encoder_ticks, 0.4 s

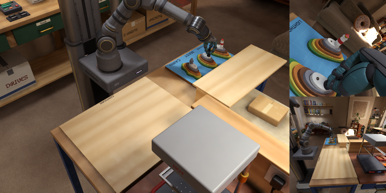R joints -57 30 -29 85 53 50 -71, 437 368 99, 1 1 -100, 23 97 1, 0, tips 13 32 104, 18 40 104, 3 43 104. Torso joints 481. Base. Camera 1122 -652 916, -55 47 -69, 66 75 -2
1395,2386,1713,3016,2651,2618,1239,0,13,32,104,18,40,104,3,43,104,481,0,0,2048

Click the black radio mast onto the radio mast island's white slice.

1378,2394,1687,3010,2660,2634,1241,0,13,33,104,18,40,104,3,43,104,481,0,0,2048
